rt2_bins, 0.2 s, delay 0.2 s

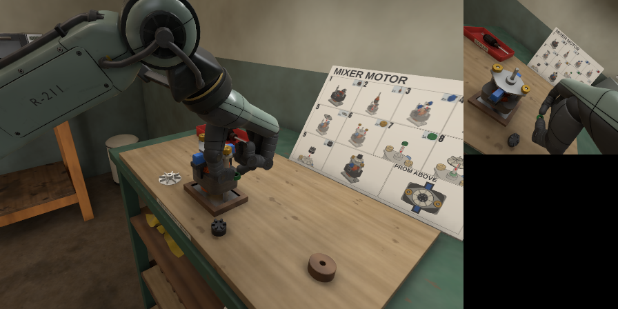R 648 9 125, 0 -1 -100, 93 36 0, 1, tips 22 40 129, 24 68 131, 8 52 79, -13 50 71. Camera 524 -346 350, 27 86 -43, 96 -29 2

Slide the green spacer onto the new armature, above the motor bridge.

0 125 156 146 128 128 128 255 128 128 128 128 128 128 128 128 128 128 128 128
